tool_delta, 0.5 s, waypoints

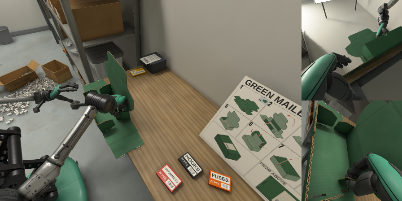R -145 547 449, 15 99 3, 4 -3 100, 0, tips 15 38 124, 24 50 124, 6 51 124, -11 43 56, -22 42 51. L -433 622 641, 93 37 4, -37 93 1, 96, tips 15 12 123, 21 -106 124, 4 -107 125, -13 -107 122, -28 -101 104. Base. Camera 1394, 1 72 70, 100 -1 0

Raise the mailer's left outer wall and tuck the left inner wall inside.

R500499508501502500500t507529485i496488494m499484491r500500500l501499500 L492539536527487494500t500500500i500500500m500501500r500500500l499497498 B500500500
